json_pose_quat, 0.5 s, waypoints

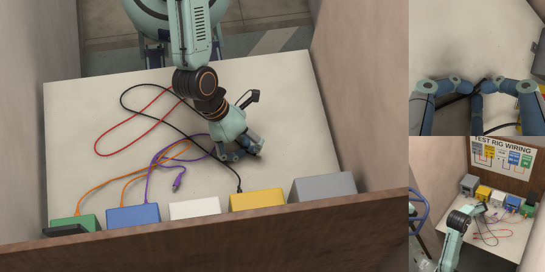R 528 92 6, 31 44 -84, 95 -16 27, 13, tips 0 -15 132, 13 8 133, -12 8 133. Base. Camera 1126 -98 1328, -44 6 -90, 16 99 -1
{"arm": {"position": [0.528, 0.092, 0.006], "rotation": [0.062, -0.709, -0.646, -0.274], "gripper": 0.013, "thumb": [0.000, -0.015, 0.132], "index": [0.013, 0.008, 0.133], "middle": [-0.012, 0.008, 0.133]}, "base": [0.000, 0.000, 0.000]}

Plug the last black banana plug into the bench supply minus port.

{"arm": {"position": [0.530, 0.093, 0.003], "rotation": [0.059, -0.708, -0.647, -0.277], "gripper": 0.005, "thumb": [0.000, -0.011, 0.131], "index": [0.008, 0.005, 0.130], "middle": [-0.008, 0.004, 0.130]}}
